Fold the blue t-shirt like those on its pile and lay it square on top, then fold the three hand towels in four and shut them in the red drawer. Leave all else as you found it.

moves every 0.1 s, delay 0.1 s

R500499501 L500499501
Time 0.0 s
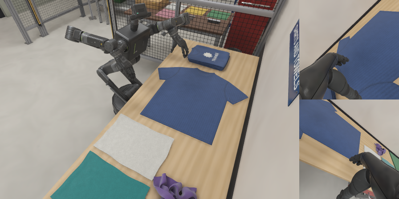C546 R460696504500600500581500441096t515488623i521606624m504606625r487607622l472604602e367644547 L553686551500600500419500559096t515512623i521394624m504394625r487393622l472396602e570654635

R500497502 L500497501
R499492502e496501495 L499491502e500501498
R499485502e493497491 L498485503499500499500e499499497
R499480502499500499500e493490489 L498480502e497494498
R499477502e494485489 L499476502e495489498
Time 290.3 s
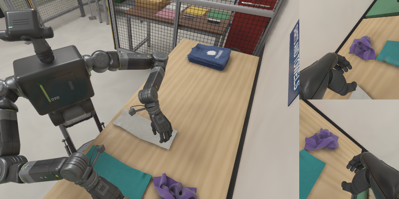C546 R463693305500600500588500453038t515520624i521573625m504573625r488573621l473575609e366667322 L510692373500600500441500580038t515480624i521427625m504426626r487426622l472424609e512649471

B514544503
B516549504
R501500500 B516549503
B514544503
B511534502
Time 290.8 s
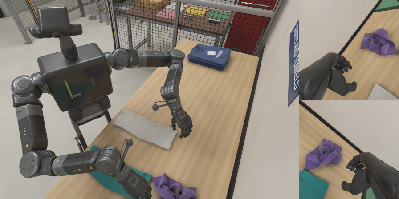C546 R491693312499600500589500454038t515520624i521573625m504573625r488573621l473575609e390667327 L537693381499600500440500580038t515480624i521427625m504426626r487426622l472424609e535649477

B507521501
hold
hold
hold
hold
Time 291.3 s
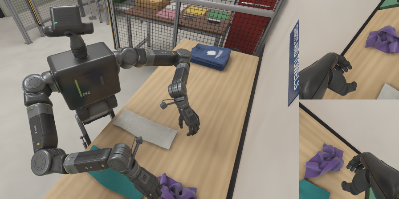C546 R497693313500600500589500454038t515520624i521573625m504573625r488573621l473575609e400667329 L543692383500600500440500580038t515480624i521427625m504426626r487426622l472424609e545649480

hold
hold
hold
hold
hold
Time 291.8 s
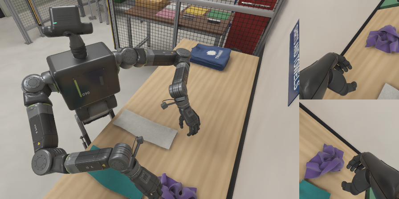C546 R498693314500600500589500454038t515520624i521573625m504573625r488573621l473575609e401667329 L544693383500600500439500580038t515480624i521427625m504426626r487426622l472424609e545649480

hold
Rt500501500 L499499499500501500500m500501500r500501500l500501500
R499500502500504500500t500505500i500496500m500496500r500496500l500496500 L500500491500505500500t500499500i500501500m500502500r500504500l500504500
R498501504500508500500 L500500481500509499500t500489498i499506499m500503499
R497503505500509500500t500505500i500496500m500496500r500496500l500496500 L501500475500512499500t500498500i500502500m500503500l500502500
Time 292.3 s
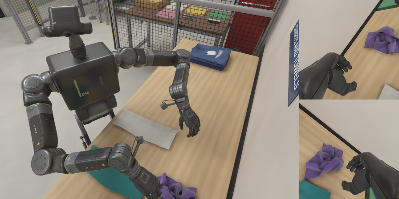C546 R498693314500600500587500450034t515523624i521572625m504571625r488571621l473573609e401667330 L544693380500600500443500582036t515479624i521428625m504428625r487429622l472427609e545649479

R497504506500510500500t500504500i500496500m500496500r500496500l500495500 L501501472500514499500t500495500i500503500m500502500l500501500
R498505507500511500500t500503500i500496500m500496500r500496500 L500503471500515499500t502482495i500510498m501507498
R500506509500512500500t500503499i500499500m500499500 L500504470500515499500t500498500i500502500m500501500
R501507510500512500500t501517495i500492498m500496499 L501504469500515498500t499505501i500498500
R501508510500512500500t500503499i500499500m500499500 L501506469500516498500i500494501
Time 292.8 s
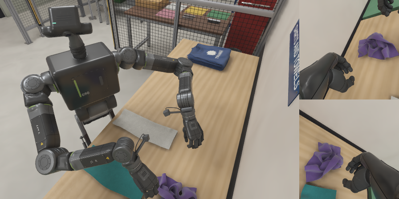C546 R498697318500600500575500434023t515529624i521567625m504566625r488566621l472568610e402670332 L545695365501600501467500594017t516466622i521435624m504433625r487430622l472428609e546656466

R501509510500513500500t501512496i500493498m500496499 L501506468500517499500
R502510510500513500500t499491503i500503501m500501501 L501507468500517499500
R503511510500513500500 L501508468499517499500
R505511511499513500500 L500509469499517498500
R505513513499513500500 L500510469499516498500
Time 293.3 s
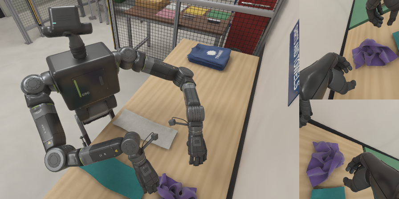C546 R499702323500600500557500418020t515530624i521565625m504565625r488566621l472568610e407674336 L547700347503600500498500600029t515475624i521431625m504431625r487430622l472428609e545660450

R506515514500513500500 L500512470499516499500
R507515514500512500500e516504514 L501513471499516499500
R507516515500511500500e516499511 L501514472499516498500
R507516515500511500500e515496508 L500514474499515498500
R507516515500511500500e516494508 L500515476499514498500
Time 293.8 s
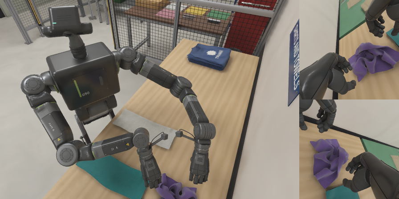C546 R504711330500600500537500407022t515528625i521565625m504565625r488566621l472568610e415676343 L548707331505600498527500596029t515475624i521431625m504431625r487430622l472428609e540663432

R507515514500510500500e516493509 L501514478500513498500
R507512513500508500500e515493509 L500512480500511499500
R503507507500505500500e509496506 L499507489499507499500
Re504498502 L498502497
R499498501
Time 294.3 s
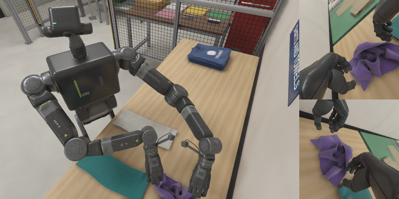C546 R507718336500600500523500403022t515528625i521565625m504565625r488566621l472568610e422673347 L548714322506600497545500589029t515475624i521431625m504431625r487430622l472428609e532663416

hold
hold
R499499500
R499502500 L499502500
R499506500500501500500e501499500 L498508501
R498509501500502500500e502497499 L498514501
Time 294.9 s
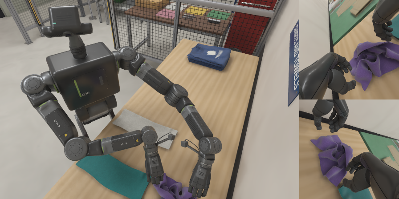C546 R507718336500600500524500403022t515528625i521565625m504565625r488566621l472568610e422673347 L548715322506600497545500589029t515475624i521431625m504431625r487430622l472428609e532663416

R498511500500503499500e502496499 L499518501
R499514500500503499500e503494499 L499519501
R498516500500502500500e504494500 L498519501501499500500
R498516501500502500500e505495501 L498519500
R499516500500503500500e505498504 L498519500500500500500
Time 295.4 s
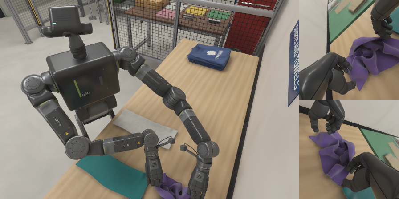C546 R507726336500600500519500402022t515528625i521565625m504565625r488566621l472568610e424671347 L548724322506600497544500590029t515475624i521431625m504431625r487430622l472428609e529666414

R499516500e504503505 L497519501
R499515501e502505506 L499516501
R499511501 L499510500
R499504500 L498505501
hold
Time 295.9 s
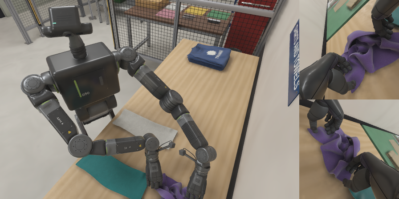C546 R507734336500600500517500401022t515528625i521565625m504565625r488566621l472568610e425672349 L548733322506600497544500590028t515475624i521432625m504432625r487430622l472428609e525668411

Li500499501
R499499500
R499500500
R499501500 L499502502i501498501
R499502500 Lm501498501
R499503501
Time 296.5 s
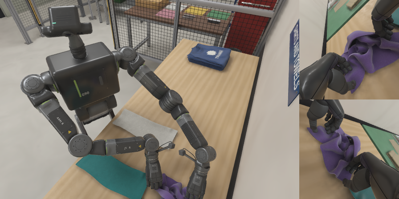C546 R507735336500600500517500401022t515528625i521565625m504565625r488566621l472568610e425672349 L548733322506600497544501590028t515475624i521432625m504432625r487430622l472428609e525669411

R499503501
R499503500
Ri501500500 Li500497501m499498501
Rt501500500
Ri501500501
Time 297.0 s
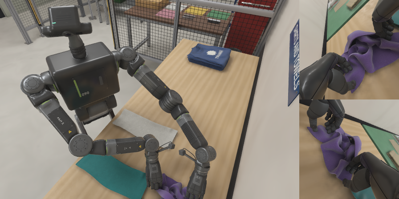C546 R507735336500600500517500401022t514528625i521565625m504565625r488566621l472568610e425673350 L548733322506600497544501590029t515475624i521432626m504431625r487430622l472428609e525668411

hold
hold
Rm500501501 Lm500499500
R498502501i500501500
Li501497500
Ri500501500
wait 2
R499502500t500506500i500495500m500495500r500496500l500494500 L499501502498500501500t500495500i500504500m500504500r500506500l500505500
R499502499 L499501503496501502500m500505500
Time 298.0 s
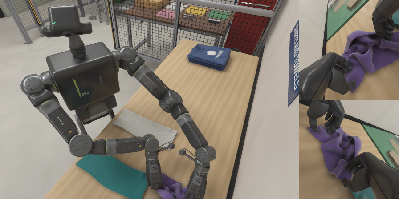C546 R507735336500600499517499401021t515528624i521565625m504565625r488565621l472567610e425673350 L548733322506600496544501590029t515475624i521431625m504431625r487430622l472429609e525668411

Ri500495500m500495500r500496500l500494500 L500500504495501502500i500504500r500506500l501505500
R498502500t500505500i500494500m500495500r500496500l500494500 L500500504495500502500t500496500i500505500m500505500r500506500l501505500
R498502500t500505500i500494500m500495500r500496500l500494500 L500500504m500505500r500506500l500505500
R498502499t500506500i500494500m500495500r500496500l500494500 Lt500496500i500505500m500505500r500506500l500505500
Rt500507499i500492499m500495500r500496500l500494500 Lt500496500i500505500m500505500r500506500l500505500
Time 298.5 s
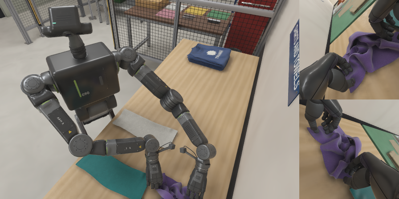C546 R508735335500600499517499401008t515535625i521558626m504557625r488559621l472557610e425673350 L548733322502599488544510589016t515469624i521437625m504438625r487441622l472437609e527672415

R498503499t500508499i500492499m500495500r500496500l500494500 L500500502t500496500i500505500m500505500r500506500l500505500
Rt500508500i500492499m500495500r500496500l501495499 Lt500496500i500506500m500505500r500506499l500505500
Rt500504499i500498499m500494500r500496500 L500500503t500495500i500507500m500506500r500506499l500505500
Rm500493499r500496500 Lt500494500i500507500m500506500r500506500l500505500
Rt502522492i498488496m501494497r500494500l500499500 Lt500494500i500508499m500506499l500505500
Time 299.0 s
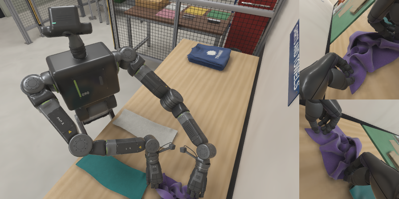C546 R508735334500600500517500401001t515536626i522552626m504552627r488553621l473549609e425673350 L548733323502599488544510589005t515464625i521443627m504444626r487450621l472445609e527672416

Rt505539482i498480491m501491494 Lt500493500i500509498m500507499l500505500
Rt507551471i497474486m501488492 Lt500493499i500508498m500507499
Rt507546472i498479488 Lt500493499
Lt501491497i499506498m500502499
Lt503475489i498514494m501506496
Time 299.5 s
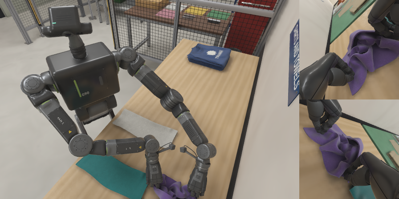C546 R508735335500600500517500401000t515541625i521546624m508551625r488547621l473549609e425673350 L548733323502599488544510589000t514458625i522450625m504452626r487453622l472451609e527672416

Lt506461477i496523488m501510493
Lt507458474i495525487m501512493
Li494523488
L499500501500500500500
Li496522488
R498501500 L500499501
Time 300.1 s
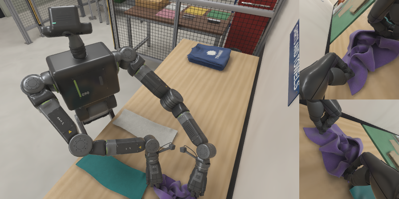C546 R508735335500600500517500401000t515541625i521547624m508551625r488547621l473549609e425673350 L548733323502599488544510589000t513450622i522453624m504451625r487453622l472451609e527672416

R498495501 L500494502
R499488501 L500487503
R499482502 L500482504
R500479503 L500480505
R500479504499501499500 L500480505
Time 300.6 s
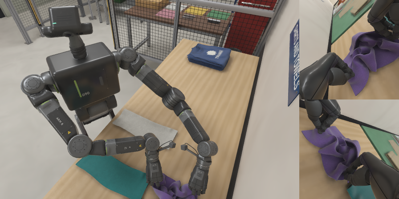C546 R508731335500600500517500401000t515541625i521547625m508551625r488547621l473549609e425671348 L549728324502599488544510589000t513450622i521454624m504450626r487453622l472451609e529671419

R499479505498501499500 L501480506499499501500
R498480508497501500500 L501481507
R497480510497501500500 L502481509498498501500t502506502i500496501m500499500r500496500l500499500
R495482513497501499500e502493497 L502482509l500496500
R493484514497502499500 L501484510499498501500t502506502
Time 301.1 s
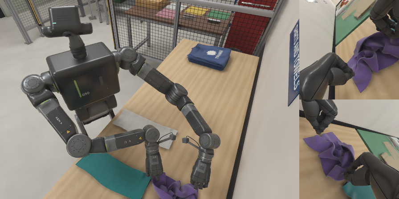C546 R507720339501600496515496401000t515541625i521547625m508551625r488547621l473549609e426669347 L550718328501599486542512590000t513452623i522451625m504449626r487451622l472450609e534670425

R493486514497502500500 L501486509499499501500t503488494i499508497m500505497
R495487513498501500500 L501488509499499500500t503486493
R496492508 L500492505499499500500t502492496i499506498m500503498
Lt501499499i500501500m501501500
Lt501505501i500498501m501500501
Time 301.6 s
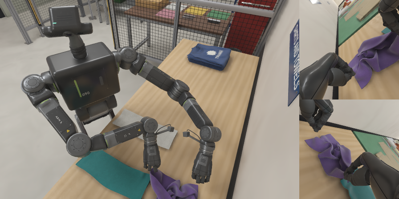C546 R505715344502600492513492401000t515541625i521547625m508551625r488547621l473549609e426667346 L551713331501599484540514591000t513451622i523451625m502449625r487449622l472447609e537669432

R499499500
Lt500504500
Lt500502500m499500500
L499498501i501499501
R499498501 Lt500500499
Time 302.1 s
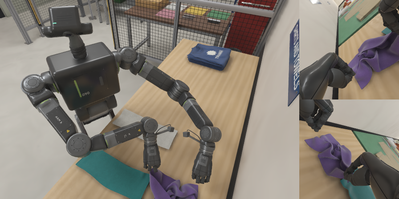C546 R505715344501600492513492401000t515541625i521547625m508551625r488547621l473549609e426667346 L551713331501599484540514591000t512455622i522451625m503449626r487449622l472447609e537669431

L499498501
Lt500501500
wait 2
L499503499501499500500t500502501i500499501m501499500r500499500l500499500
L499508497503498500500t500509502i500493502m500493501r500493500l499493500
L499511496504498499500t499517502i501485502m500487501r500486500l500489500
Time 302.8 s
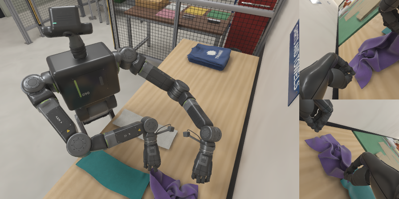C546 R505714345501600492513492401000t515541625i521547625m508551625r488547621l473549609e426667346 L552714331501599485540514591000t513455621i524449626m502449626r487449622l472447609e537669431

L500512496504498499500t500517501i500485501m500486500r501489500l501488500
L500513496504497499500i499488500m501490499r500490500l501491500
L499514496505497499500t501505500i499491499l501494500
L499514496505497499500t501501501i499498498m501499499r500497500l500497500
L499515497505497499500t501500501l500499500
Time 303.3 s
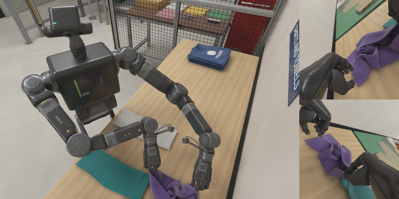C546 R505714345501600492513492401000t515541625i521547625m508551625r488547621l473549609e426667346 L552721329502600493535506593025t513473623i523433627m503433626r487434622l473432609e534669425

L499514497503497499500i499502499
L500514498502498499500t501500500
L499514499
L499513499t501499500i499500499
L499512499
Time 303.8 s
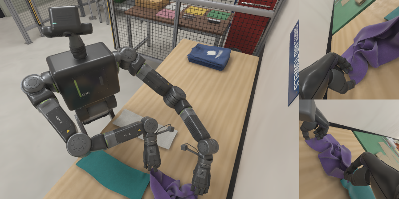C546 R505714345501600492513492401000t515541625i521547625m508551625r488547621l473549609e426667346 L553730328503600499532500595025t514473624i522433626m504433625r488433622l472431609e531670420

L499510500
L499506500
hold
Li500500501
hold
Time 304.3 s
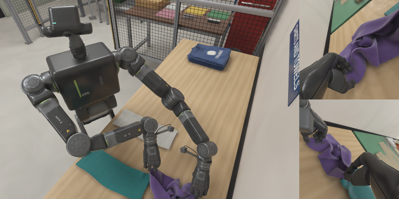C546 R505714345501600492513492401000t515541625i521547625m508551625r488547621l473549609e426667347 L553734327503600498532501595023t514472624i521434625m504434625r488433622l472431609e529671418

Li500499501
hold
hold
L499502502
hold
Li500498500
L499502501
hold
L499502501i500498501
Li500497501
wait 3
Li500496501
hold
hold
L499500501497500501500
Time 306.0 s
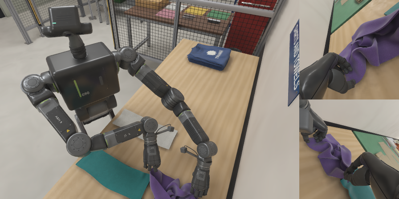C546 R505714345501600492513492401000t515541625i521547625m508551625r488547621l473549609e426667347 L553734327503600498532501595023t514472624i521435625m504434625r488433622l472431609e529671418

L498501501494500502500
R499499501 L498502502492500502500
R499499501499500500500 L499501503490500502500i500496501
L499501503490500503500
L499501502490500503500
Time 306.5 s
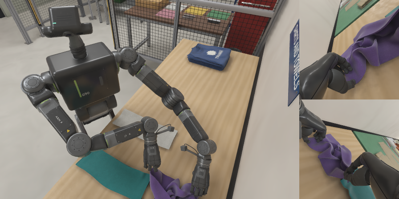C546 R505714345501600492513492401000t515541625i521547625m508551625r488547621l473549609e426667347 L553734327500599487532513594024t514472624i521433626m504434625r488433622l472431609e529675423

L499502502491501503500
L499502503492501503500i500499500
L498502502495500502500i500501500
Lt501501501
L498502501
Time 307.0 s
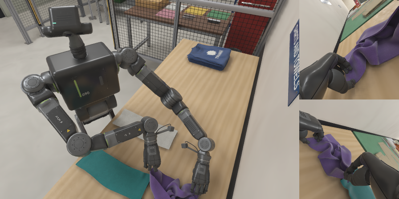C546 R505714345501600491513491401000t515541625i521547625m508551625r488547621l473549609e426667347 L553735327495596472531528591024t514472624i521431626m504434625r488433622l472431609e528680427

Li500502500
hold
L500502503t501502500i500502499
L501502505
L502501507
L503501508t501505501
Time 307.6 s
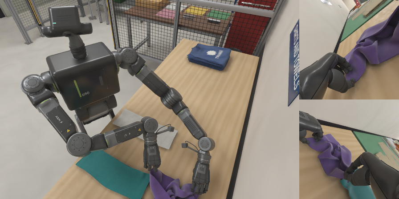C546 R505715345501600491513491401000t515541625i521547625m508551625r488547621l473549609e426667347 L553735328494596472531528591020t515469624i521434625m504434625r488433622l472431609e528680427

L504501508
L504502508t500506501
L504502508t500507501
L503502508t499508502
L503502508t499509502
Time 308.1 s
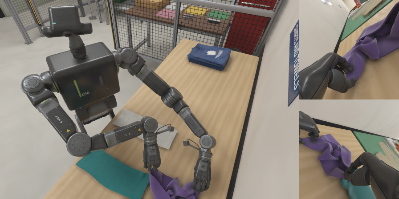C546 R505714345501600491513491401000t515541625i521547625m508551625r488547621l473549609e426667347 L556735331494596472531528591020t516469623i521434625m504434625r488433622l472431609e529680430

L503503507
Lt498510502
L500503503
Lt498511502
Lt498511502
Lt497511501
L499504502504500499500t497512501
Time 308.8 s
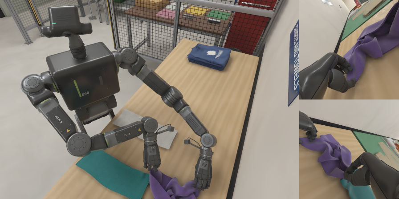C546 R505714345501600491513491401000t515541625i521547625m508551625r488547621l473549609e427667347 L557735333494596472531529591022t516471624i521434625m504434625r488433622l472431609e530680431

L498504501507500497500
L498504499509500497500t498512502
L498505499510500497500
L498505499511500496500
L499506500511500496500
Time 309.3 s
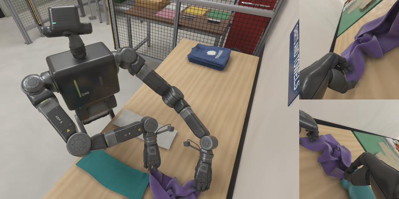C546 R505714345501600491513491401000t515541625i521547625m508551625r488547621l473549609e427667347 L556735332499599485532515594025t514474625i521434625m504434625r488433622l472431609e530677427

L498506500510500497500t499509501
L498506501509500497500
L499505502506500498500t499508501
Lt500507501i500498501
Lt500506500
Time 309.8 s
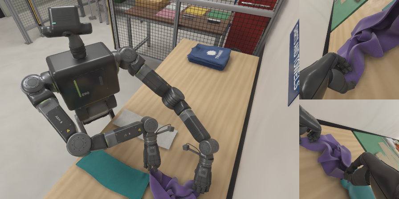C546 R505715345501600491513491401000t515541625i521547625m508551625r488547621l473549609e427667347 L556736331503600498532500595026t514476625i521436625m504434625r488433622l472431609e530673421

Lt500505500
Lt500504500i501497501
Lt501504501i501496501
L499503503t501503501
Lt501502501i500496501
hold
Lt501502500i500496501m501499501
Lt501502500
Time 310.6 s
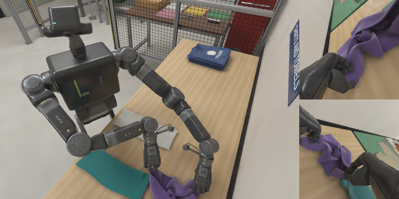C546 R505714345501600491513491401000t515541625i521547625m508551625r488547621l473549609e427667347 L557736332503600498532501595025t514475625i521434625m504434625r488433622l472431609e530673421

Lt501502500
Lt501501500
Li500496500
hold
L498503502t501500500m499500500
Li500496501
Lt501498500i500499501m499503500r500503500l500503500
Lt500495500i500503501m500505500r500506500l500505500
Li500504500m500505500l500505500
Lt500495500i500505500m500505500r500506500l500505500
Lt500495500i500506500m500505500r500506500l500505500
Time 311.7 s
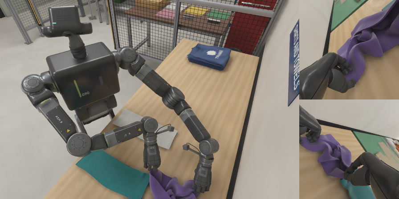C546 R505714345501600491513491401000t515541625i521547625m508551625r488547621l473549609e426667347 L556736332503600498532501595019t515471624i521435626m504437625r488438622l472435609e530673421

L499502503t500495500m500505500r500506500l500506500
Lt500495500i500506500m500506500r500506500l500506500
L499503503t500494500i500507500m500506500r500506500l500506500
Lt500494499i500508499m500506499r500506500l500506500
Lt500493499i500509499m500507499r500506499l500506500
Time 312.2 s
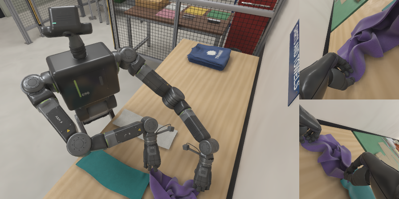C546 R505714345501600491513491401000t515541625i521547625m508551625r488547621l473549609e426667347 L556735332503600498532501595008t515466625i521441627m504444626r488447622l472444609e530673421

Lt500493499i500509498m500506499l501505500
Lt500498499i500508498m501506499
Lt501488496i499508497m501504498
Lt503472488i498514494m501509495r500501500
L499503502t505458478i498519490m501513493
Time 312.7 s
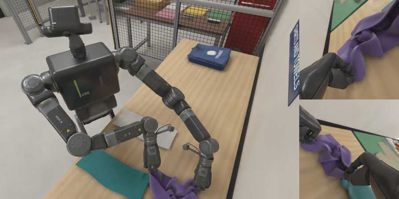C546 R505714345501600491513491401000t515541625i521547625m508551625r488547621l473549609e427667347 L556735332503600498532501595000t515464625i521452625m504448626r488452621l473451610e530673421

Lt506456474i498520489m501514493
hold
hold
hold
hold
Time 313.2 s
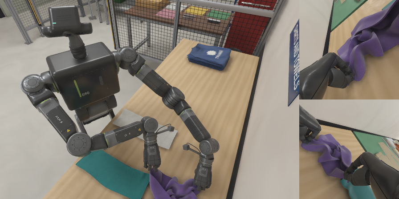C546 R505714345501600491513491401000t515541625i521547625m508551625r488547621l473549609e427667347 L557736332503600498532500595000t516460624i521453625m504447626r488453621l473451610e530673421

hold
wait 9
R499498499 L497494502
R499497497e501493497 L497485502
R499495496e501490495 L498478502m501515492
R499494496e501490496 L498475503
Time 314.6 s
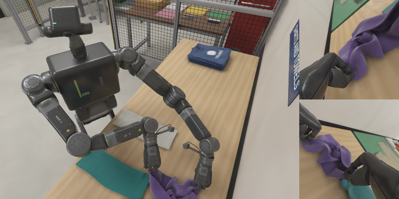C546 R505714344501600491513491401000t515541625i521547625m508551625r488547621l473549609e427666346 L556732332503600499532500595000t515458623i522452625m504445627r488453621l473451610e531672422

R499493496e501492497 L498473503t507461476
R499492495 L498471503i497522488
R498491493 L498471503499498501500
R498488492499499499500 L499471504498495501500t507461476i497523487m505517491
R497485491497498499500 L499471506497493501500
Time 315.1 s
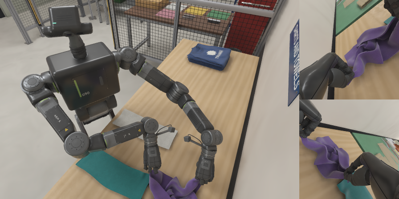C546 R505710341501600491513491401000t515541625i521547625m508551625r488547621l473549609e426662344 L556718333503600498530501595000t514456623i521452625m500446627r488453621l473451610e535668427

R496482488497497499500 L499470508496492501500i497524487
R495479487497497500500 L499470509496491502500
R494477485497497500500 L500469509496491502500
R494475486496497499500e493482487 L500469510496491502500m504518491
R494473485496497499500e493473486 L500469511496490502500
